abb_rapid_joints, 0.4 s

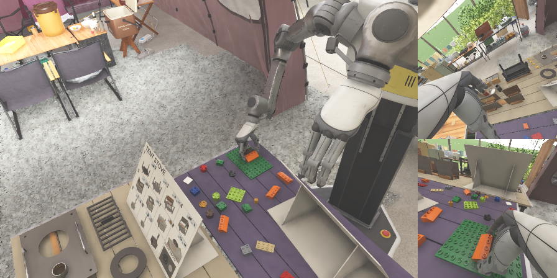R joints -38 49 -23 99 -27 -3 98, 270 -413 29, 12 40 -91, 96 -27 1, 39, tips 12 12 134, 17 86 136, 7 48 68, -11 47 60. L joints 91 44 -59 109 67 -97 80, 659 45 624, 0 0 -100, -100 0 0, 104, tips 9 10 133, 25 -112 135, 7 -113 135, -11 -113 131. Torso joints 840. Base. Camera 1090 191 1057, -51 -54 -67, -68 73 -7
T_ROB_R: MoveAbsJ [-37.5,48.9,-22.6,98.5,-27.0,-2.6,98.3], vmax, fine, tool0;
T_ROB_R: g_MoveTo 38.9;
T_ROB_R: Set_thumb [12.3,12.3,133.7];
T_ROB_R: Set_index [17.1,86.4,135.5];
T_ROB_R: Set_middle [6.7,48.3,67.8];
T_ROB_R: Set_ring [-10.7,46.8,60.3];
T_ROB_L: MoveAbsJ [91.3,44.4,-59.4,109.3,66.6,-97.1,79.8], vmax, fine, tool0;
T_ROB_L: g_MoveTo 103.7;
T_ROB_L: Set_thumb [8.8,9.9,133.1];
T_ROB_L: Set_index [24.9,-112.4,134.9];
T_ROB_L: Set_middle [6.5,-112.6,135.3];
T_ROB_L: Set_ring [-11.3,-113.2,131.3];
Set_torso [840.0];
Set_base [0.0,0.0,0.0];

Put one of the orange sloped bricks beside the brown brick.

T_ROB_R: MoveAbsJ [-37.0,49.0,-23.1,98.8,-26.9,-3.3,98.4], vmax, fine, tool0;
T_ROB_R: g_MoveTo 24.1;
T_ROB_R: Set_thumb [14.3,30.2,131.8];
T_ROB_R: Set_index [18.2,68.4,132.6];
T_ROB_R: Set_middle [6.7,48.1,68.0];
T_ROB_R: Set_ring [-10.6,46.1,60.6];
Set_base [-0.1,-0.1,0.0];
